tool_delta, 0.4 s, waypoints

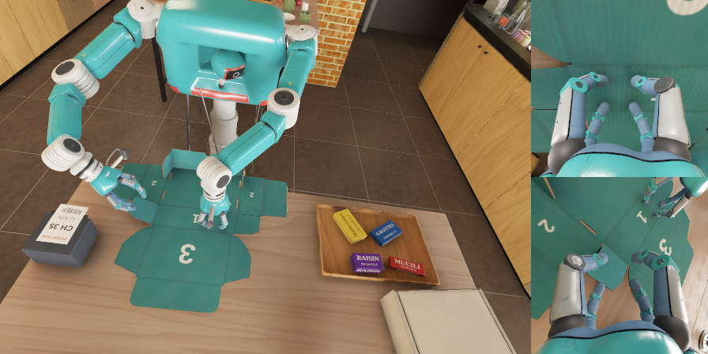R -293 713 500, 67 74 -4, -6 0 -100, 47, tips 0 -30 123, 31 0 124, 0 30 124, -42 0 125. L -61 770 485, 0 100 0, -73 0 -68, 47, tips 0 30 123, 30 0 123, 0 -30 123, -30 0 123. Base. Camera 1636, 10 75 66, 99 -13 0

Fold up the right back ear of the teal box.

R554501518500500499501t500501500i500500500m500499500r524500495 L499499513499499500502t500501500i503500501m500497502r497500501 B500500500
